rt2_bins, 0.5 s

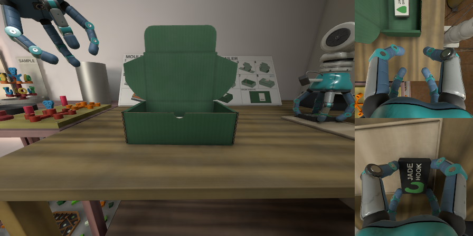R 538 -456 22, -1 0 -100, 76 -65 -1, 72, tips 0 -42 123, 45 0 123, 0 44 123, -42 0 123. L 411 189 176, 1 -47 -89, -71 -62 32, 50, tips 0 32 123, 32 0 123, 0 -32 123, -32 0 123. Base. Head 0 17. Camera 171 0 125, 96 0 -30, 0 -100 0

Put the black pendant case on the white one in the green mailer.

0 129 128 178 128 128 128 140 128 128 128 128 128 129 128 128 128 128 128 128 128 128 128 128 128 128 154 128 128 128 128 128 128 128 128 128 128 128 128 128 128 128 128 128
